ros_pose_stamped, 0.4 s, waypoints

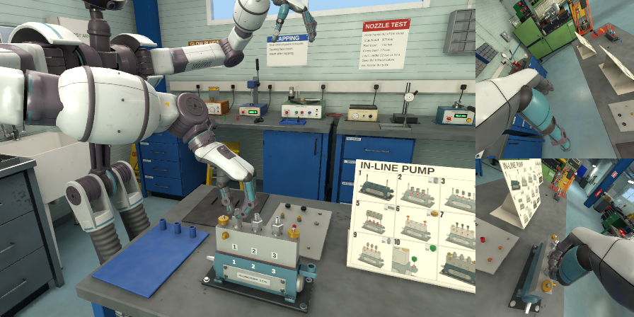R 636 -251 208, 0 1 -100, 99 -16 0, 4, tips 21 44 153, 34 69 154, 9 69 152. L 636 370 631, -1 0 -100, -96 -27 1, 119, tips 21 14 152, 30 -130 154, 6 -130 154. Base. Camera 873 -817 540, -36 88 -32, 93 37 -3
right_pose: {position: {x: 0.6356, y: -0.2510, z: 0.2079}, orientation: {x: -0.763, y: -0.647, z: -0.004, w: 0.001}}
right_gripper: {position: 0.0044}
right_thumb: {thumb_x: 0.0211, thumb_y: 0.0443, thumb_z: 0.1529}
right_index: {index_x: 0.0336, index_y: 0.0690, index_z: 0.1541}
right_middle: {middle_x: 0.0089, middle_y: 0.0692, middle_z: 0.1519}
left_pose: {position: {x: 0.6357, y: 0.3703, z: 0.6313}, orientation: {x: 0.798, y: -0.603, z: -0.003, w: 0.002}}
left_gripper: {position: 0.1190}
left_thumb: {thumb_x: 0.0215, thumb_y: 0.0136, thumb_z: 0.1519}
left_index: {index_x: 0.0299, index_y: -0.1296, index_z: 0.1536}
left_middle: {middle_x: 0.0058, middle_y: -0.1301, middle_z: 0.1545}
base: {forward: 0.0000, left: 0.0000, turn_left: 0.000}

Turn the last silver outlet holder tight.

right_pose: {position: {x: 0.6364, y: -0.2503, z: 0.2018}, orientation: {x: -0.959, y: -0.284, z: -0.001, w: 0.001}}
right_gripper: {position: 0.0052}
right_thumb: {thumb_x: 0.0211, thumb_y: 0.0450, thumb_z: 0.1529}
right_index: {index_x: 0.0336, index_y: 0.0697, index_z: 0.1541}
right_middle: {middle_x: 0.0090, middle_y: 0.0721, middle_z: 0.1539}
left_pose: {position: {x: 0.6374, y: 0.3706, z: 0.6306}, orientation: {x: 0.798, y: -0.603, z: -0.003, w: 0.002}}
base: {forward: 0.0001, left: 0.0000, turn_left: 0.000}
